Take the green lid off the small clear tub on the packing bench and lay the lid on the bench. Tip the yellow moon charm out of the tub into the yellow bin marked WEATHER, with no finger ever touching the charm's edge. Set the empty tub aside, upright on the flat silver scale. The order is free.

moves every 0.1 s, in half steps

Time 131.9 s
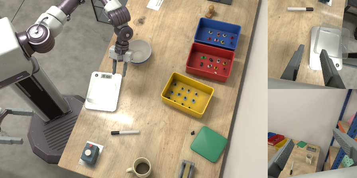C565 R397735328599508492495464407104e289764301 L456842424482581444405500530040e431766510

L498498501
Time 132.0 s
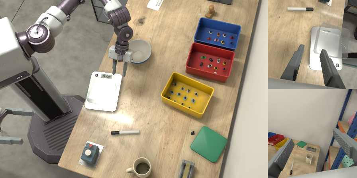C565 R397735328599508492495464407104e289764301 L456842424482581444405500530040e431766510

done
